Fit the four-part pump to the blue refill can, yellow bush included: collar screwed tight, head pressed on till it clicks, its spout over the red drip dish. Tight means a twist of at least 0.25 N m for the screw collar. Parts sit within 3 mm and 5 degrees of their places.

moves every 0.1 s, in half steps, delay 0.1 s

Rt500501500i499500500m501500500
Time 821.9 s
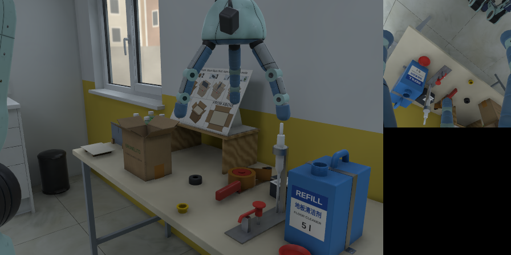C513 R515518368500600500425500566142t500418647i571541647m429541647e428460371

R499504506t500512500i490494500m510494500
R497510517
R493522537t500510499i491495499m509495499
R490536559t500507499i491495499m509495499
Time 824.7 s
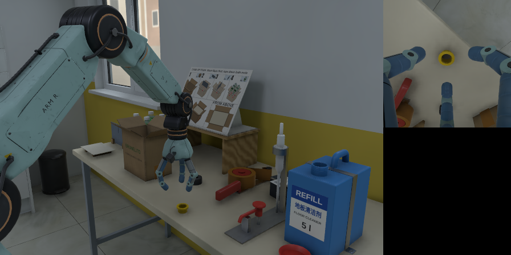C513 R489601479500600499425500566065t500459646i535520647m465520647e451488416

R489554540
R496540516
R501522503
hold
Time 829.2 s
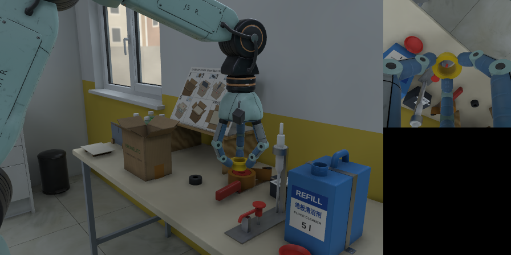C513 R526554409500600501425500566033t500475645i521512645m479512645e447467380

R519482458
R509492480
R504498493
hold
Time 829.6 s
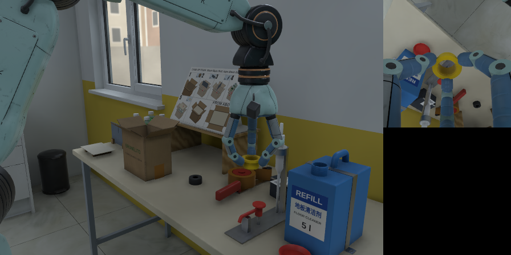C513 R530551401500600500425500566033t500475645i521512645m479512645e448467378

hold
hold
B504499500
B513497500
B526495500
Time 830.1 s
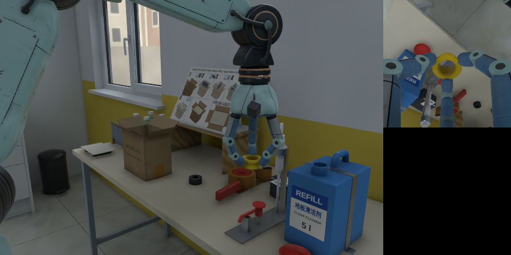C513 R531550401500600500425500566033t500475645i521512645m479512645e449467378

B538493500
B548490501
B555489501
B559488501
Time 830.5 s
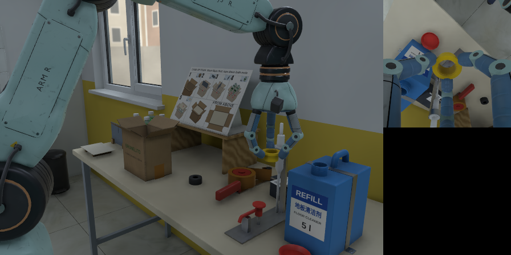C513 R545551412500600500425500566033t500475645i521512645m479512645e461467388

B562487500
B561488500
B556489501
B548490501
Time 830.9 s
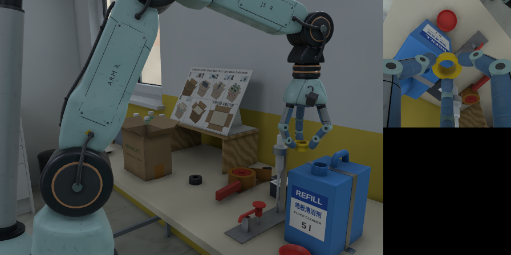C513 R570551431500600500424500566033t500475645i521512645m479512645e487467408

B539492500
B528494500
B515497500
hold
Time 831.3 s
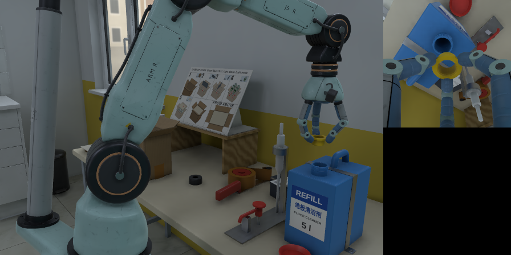C513 R580551439500600500424500566033t500475645i521512645m479512645e497467416

hold
hold
hold
hold
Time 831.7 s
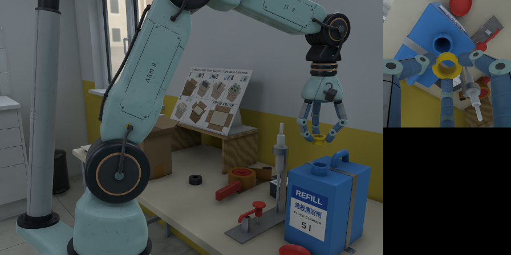C513 R579551439500600500424500566033t500475645i521512645m479512645e498467416

hold
Rm522487488
hold
hold
R503510499
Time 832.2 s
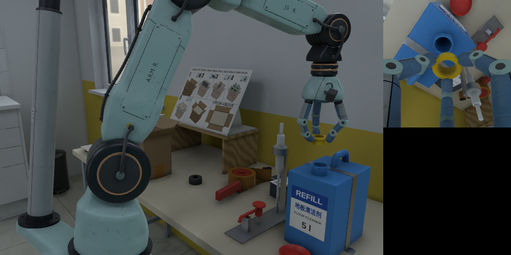C513 R580551439500600500424500566033t500475645i521512645m479512645e498467416

R504524498
R506542497
R509554496499500497500
R506548497
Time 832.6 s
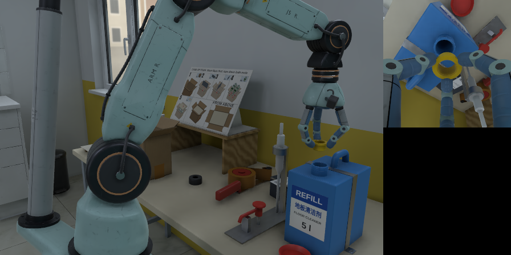C513 R580556439500600500424500566033t500475645i521512645m479512645e500468417

R503538499
R500528500
R500526500
R500520500
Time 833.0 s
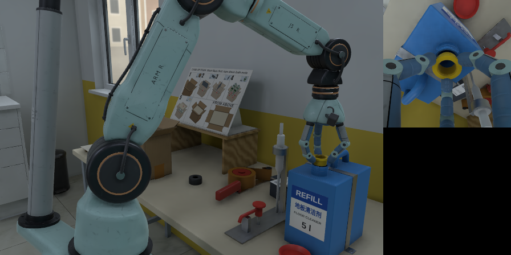C513 R581565438501600500424501565033t500475645i521512645m479512645e502469417

R500516500t500513495i483490492m517490492
R500508500t500505499i494497498m506496498
Rt500499500i501501500m499500500
Rt500497500i503502500m497502500
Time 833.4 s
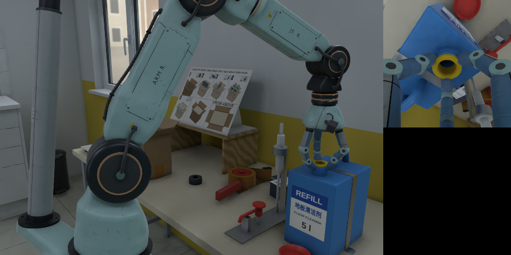C513 R581568438501600500424501565034t500475646i521512645m478512646e503470418

Rt500495500i504502500m496503500
Rt500490500i509505500m491506500
Ri508505501
Rm495503501
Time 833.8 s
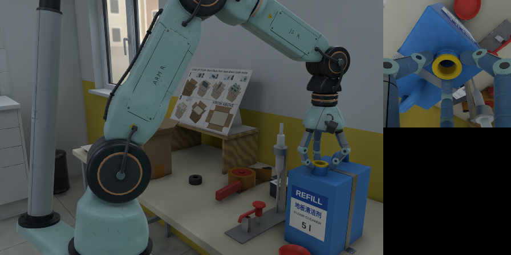C513 R581568438501600500424501566046t500468646i527515646m473515646e503470418

hold
R500494500
R500482500
R499462506500498500500t500504501i496498500m505497500
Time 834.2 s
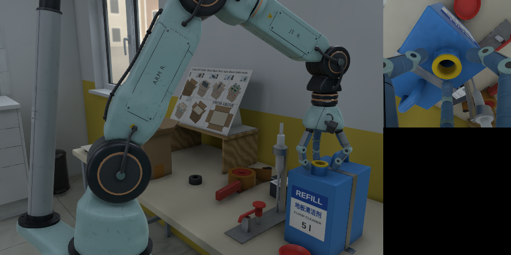C513 R581568438501600500424501566058t500463646i532519646m468518647e503470418

R494440519500494500500
R486426536499490502500t500504500i496498500
R479420553499486502500t500503499i497498499m503498499
R474424566500482500500t500507498i492495498m509495497
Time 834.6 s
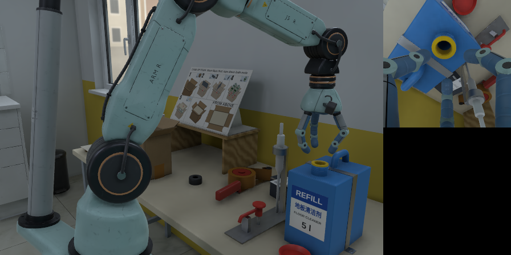C513 R580556442501600500422501562049t500467647i529517646m472516647e499468418

R471436575502480501500t500502500i498499500m503499499
R468452585501480503500t500504499i495497499m505497499
R467474594501480503500t500497501i503502501m495503501
R468498592502484501500
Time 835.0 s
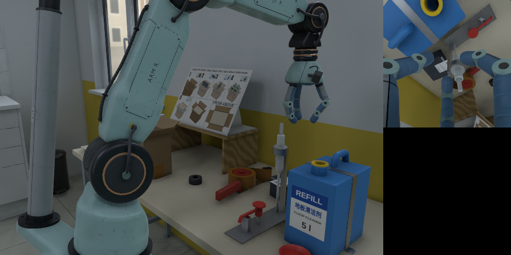C513 R573541459501600500414501550039t500471646i524514645m478513645e496467420

R471520583502486501500t500497501m495503501
R477538561502490501500m498501501
R489554531
R497562510
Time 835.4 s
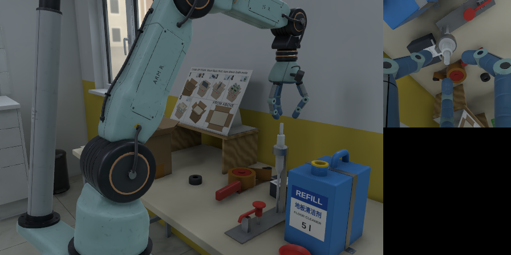C513 R567545476500600500409500541046t500469646i527515646m473516646e497469426

R499564502
R500558500500498500500
R500544500
R500528500
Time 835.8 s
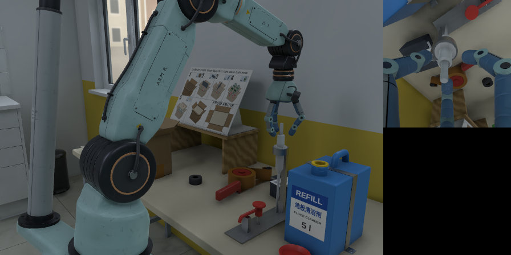C513 R567559478500600500408500540046t500469646i527516646m473516647e500472429

hold
hold
hold
hold
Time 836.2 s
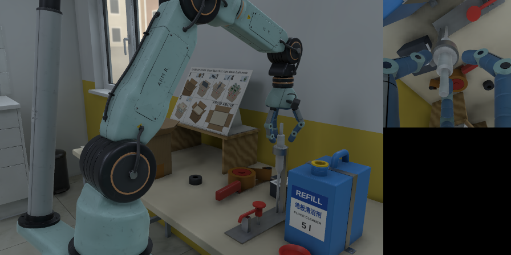C513 R567562478500600500408500540046t500469646i527516646m473516647e500472429

R503504499
R504508500t500506500i496497500m505497500
R504510500t500512500i491494500m510494500
R503510502t500512500i490494500m510494500
Rt500511500i490494500m510494500
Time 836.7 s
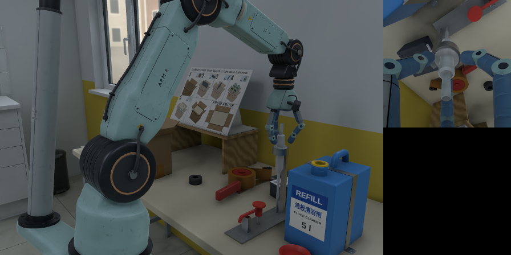C513 R568563478500600500408500540036t500475647i523513646m477513647e501472429

Rt500505500i496498500m505497500
Rt500504500i496498500m504497500
Rt500504498i495497498m506496497
Rt500511494i486492492m515491491
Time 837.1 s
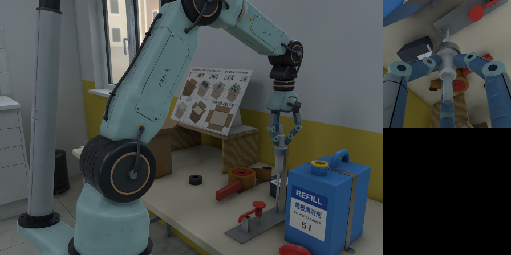C513 R568564478500600500408500540019t500484647i516509647m485509648e501472429

Rt500516491i480489487m521488486
R500498500t500513493i483491490m517490489
R500488500t500513493i483491490m518490489
R500474500t500514493i482490489m519489488
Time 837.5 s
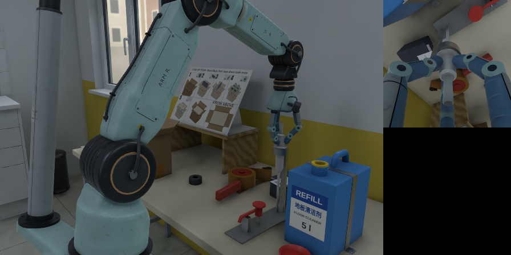C513 R568564478500600500408500540016t500485646i515508646m486508646e501472429

R501450498t500515492i481489488m520489487
R499430497
R498416499
R499410502
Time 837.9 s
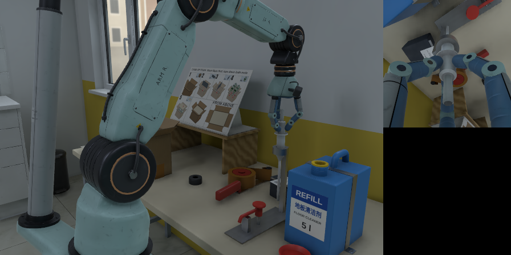C513 R568549478500600500408500540016t500485646i515508646m486508646e498470427

R502408501i480489488m520488487
R500408500
R500408500
R500408500
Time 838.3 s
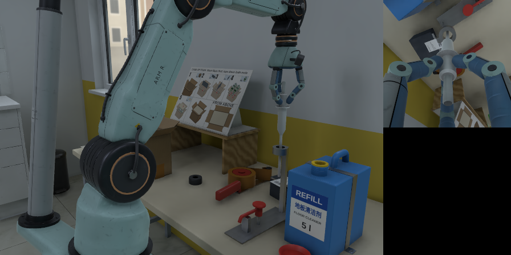C513 R568528478500600500408500540016t500485646i515508646m486508646e497470426

R500410500
R501410498
R503414490
R507420479
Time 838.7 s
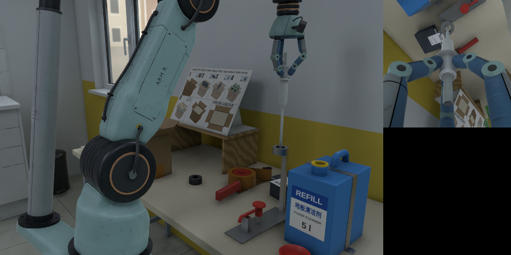C513 R568511477500600500408500540016t500485646i515508646m486508646e499471427

R514430455
R522440432
R530456416
R533474410
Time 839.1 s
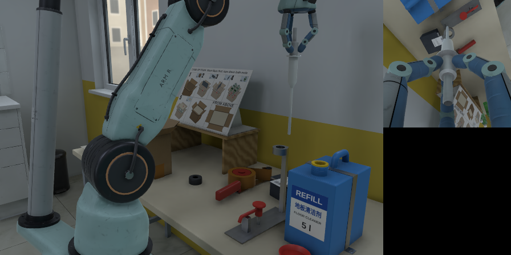C513 R571496466500600500408500540016t500485646i515508646m486508646e504473427

R534496409
R533514410
R531530421
R527536432
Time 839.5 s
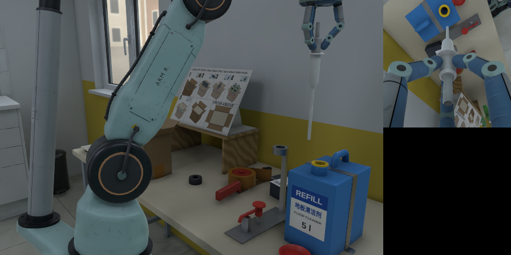C513 R579497444500600501408500540016t500485646i515508646m486508646e505471418

R518532457
R508522477
R503512490
hold
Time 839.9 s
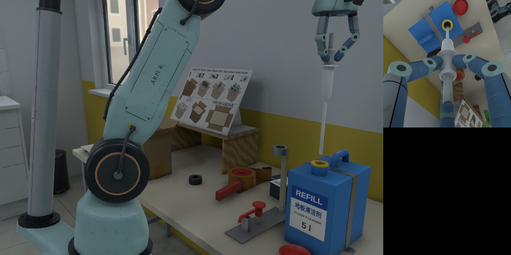C513 R582502438500600500408500540016t500485646i515508646m486508646e503469416

hold
hold
R500512500
R500528500
R501554503
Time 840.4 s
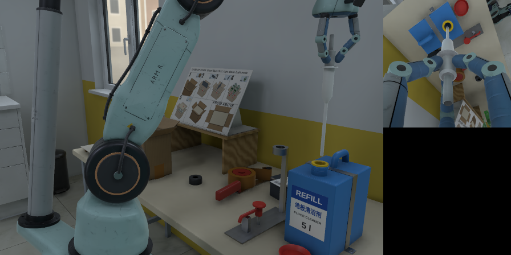C513 R582503437500600500408500540016t500485646i515508646m486508646e502469416

R501576503
R500592500
R500600500
R499600502
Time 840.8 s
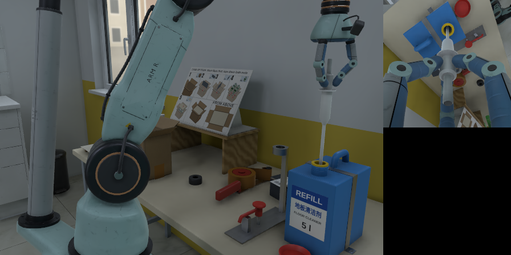C513 R582519438500600500408500540016t500485646i515508646m486508646e499467415

R499592502
R499576502
R500564500
R500556500
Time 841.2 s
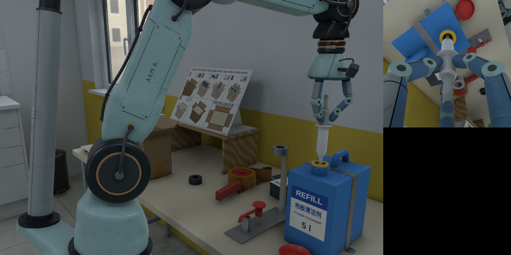C513 R582541438500600500408500540016t500485646i515508646m486508646e499467416

R500554500
R498556499
R498556499
R500548500
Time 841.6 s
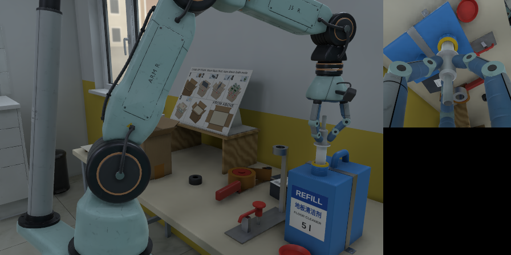C513 R582552438500600500408500540016t500485646i515508646m486508646e500468416

R499540502
R499530502
R500520500t500512494i484492491m516491491
R500510500t500504498i494497497m506497497
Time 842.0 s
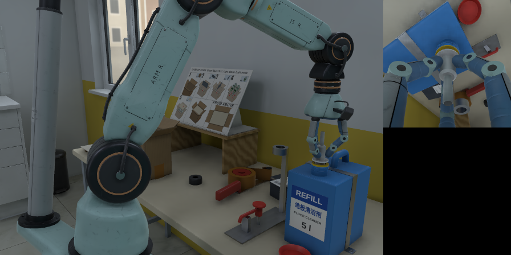C513 R582562438500600500408500540016t500485646i515508646m486508646e502469417

R500502500t500499500i501500500m499500500
Rt500497500i503501500m497501500
Rt500495500i504502500m496502500
Rt500492500i506504500m494504500
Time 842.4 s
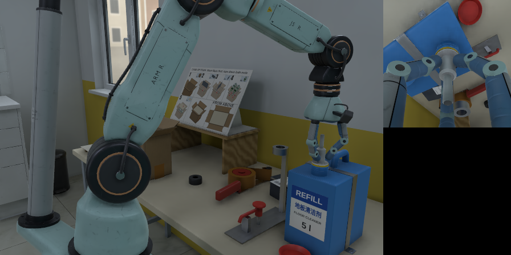C513 R582562438500600500408500540020t500483646i517509646m484509647e502469417

Ri504503500m495503500
Rm497502500
R500494500t500491500i507505500m492505500
R500482500t500480500i517510500m483510500
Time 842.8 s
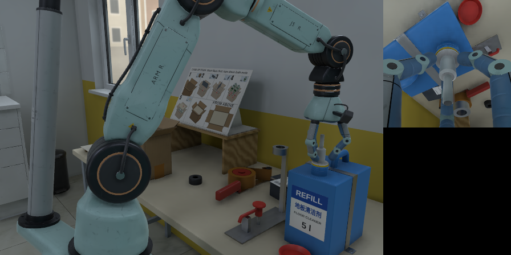C513 R582562438500600500408500540034t500475646i522512646m478512647e502469417

R500464500
R500438500
R499426502t500497500
R495442509i502501500
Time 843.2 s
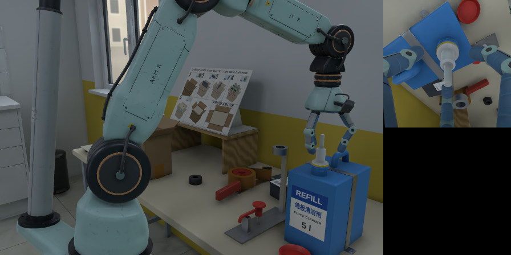C513 R582552438500600500408500540071t500456646i537521646m462522647e499468416

R489470528499500502500
R477496556
R467514578500498500500
R459524589500496500500
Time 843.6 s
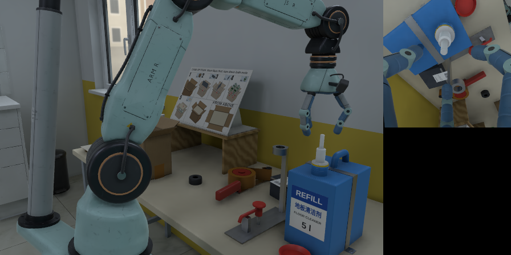C513 R579547445500600499408500540073t500455646i538522646m462522647e498467418

R455530596
R455532596502496501500
R455532596
R455534592502496501500
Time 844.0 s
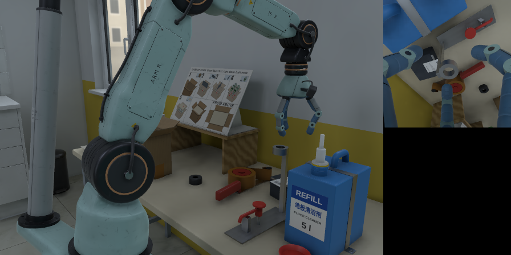C513 R569553465500600499407500537073t500455646i538522646m462522647e497468423

R452536592502496501500
R451538594502496501500
R450538591502494501500
R450540589503494499500
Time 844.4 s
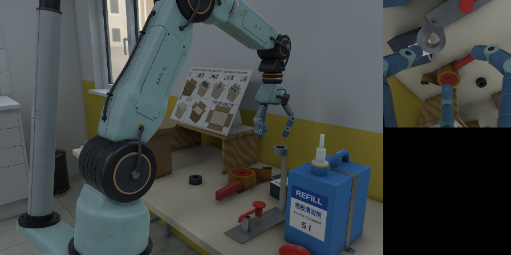C513 R559560486500600499406500535073t500455646i539522646m462522647e497471431

R449540586503496499500
R449542586502496501500
R447544585500494500500
R445546584500494500500
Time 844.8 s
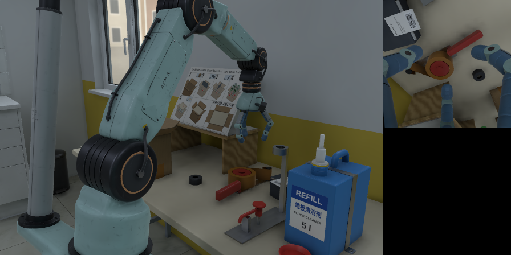C513 R546571507500600499405500531073t500455646i539522646m462522647e498478444

R442548582502496501500
R442550578502496501500
R441552575503494499500
R438556573503494499500
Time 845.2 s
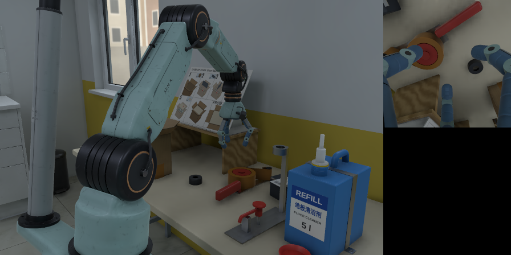C513 R535580523500600499404500528073t500455646i539522646m462522647e497484453

R436558567502496501500
R435562562502496501500
R433566556
R431570548502496501500
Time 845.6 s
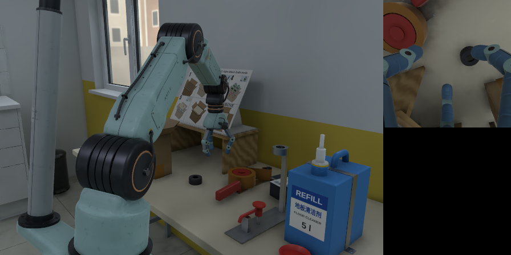C513 R521593538500600499403500524073t500455646i539522646m462522647e493494464

R432572535
R438574520503498499500
R453566506
R477548501
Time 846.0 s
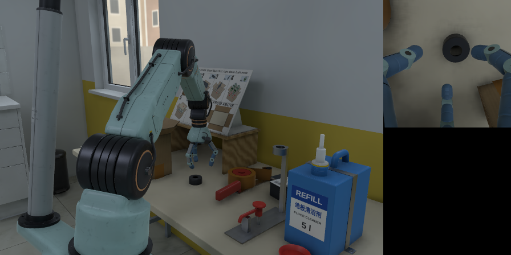C513 R505611546500600500402500522073t500455646i539522646m462522647e488504474

R496530500
R502514501
hold
hold
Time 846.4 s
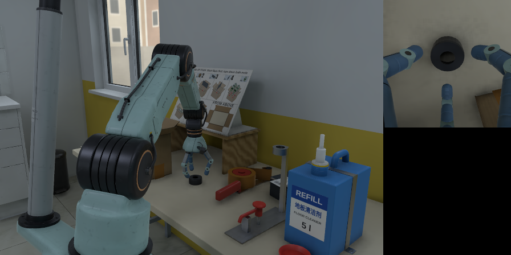C513 R504616546500600500402500522073t500455646i539522646m462522647e488506475

R499506497
R500516496
R500524496
R499528497t500506500i495497500m505497500
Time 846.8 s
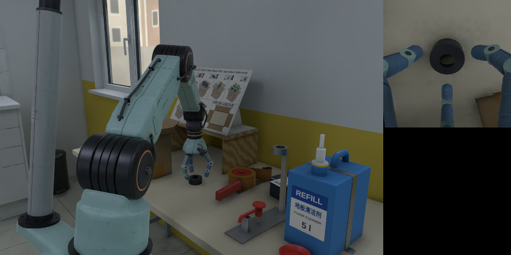C513 R504619546500600500402500522073t500455646i539522646m462522647e488506475

R501526498t500512500i490494500m510494500
R502518497t500512500i490494500m510494500
R501510498t500503499i496498499m504498499
Rt500511497i485492496m515491495
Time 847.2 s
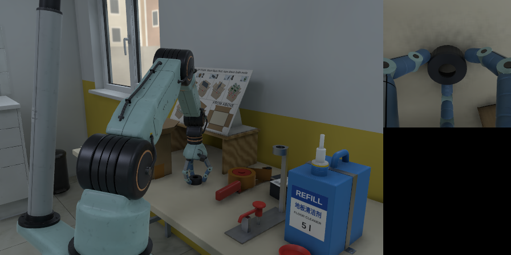C513 R504624545500600500402500522052t500467646i530517646m470517647e488509477

Rt500520493i475486489m525486489
Rt500526489i468482483m532482483
Rt500524490i470483484m531483484
Rt500521491i473484486m528485486
R500498500t500519493i475486488m526486488
